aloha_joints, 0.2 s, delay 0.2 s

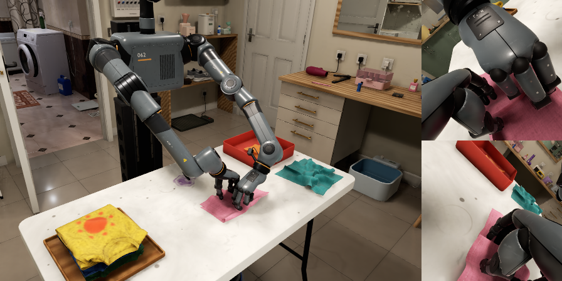R joints 81 17 -131 52 11 35 65, 569 63 17, 6 2 -100, -15 99 1, 37, tips 16 20 123, 26 73 125, 6 73 125, -13 40 66. L joints 66 20 -116 20 -7 55 79, 650 81 17, -3 -1 -100, -16 99 -1, 35, tips 17 -21 124, 26 -73 125, 6 -72 125, -13 -40 67. Torso joints 671. Base. Camera 1366 -593 735, -73 53 -43, 57 82 4
[1.145, 0.342, -2.021, 0.342, -0.114, 0.958, 1.376, 0.36, 0.017, -0.021, 0.124, 0.026, -0.073, 0.125, 0.006, -0.072, 0.125, -0.013, -0.040, 0.067, 1.411, 0.289, -2.290, 0.907, 0.190, 0.615, 1.138, 0.38, 0.016, 0.020, 0.123, 0.026, 0.073, 0.125, 0.006, 0.073, 0.125, -0.013, 0.040, 0.066, 0.671, 0.000, 0.000, 0.000]

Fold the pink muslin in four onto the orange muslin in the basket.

[1.136, 0.324, -2.031, 0.308, -0.105, 0.972, 1.373, 0.14, 0.018, -0.038, 0.120, 0.025, -0.063, 0.123, 0.006, -0.065, 0.122, -0.013, -0.040, 0.064, 1.401, 0.286, -2.290, 0.896, 0.193, 0.622, 1.132, 0.02, 0.019, 0.045, 0.118, 0.025, 0.062, 0.123, 0.006, 0.062, 0.121, -0.013, 0.040, 0.063, 0.671, 0.000, 0.000, 0.000]
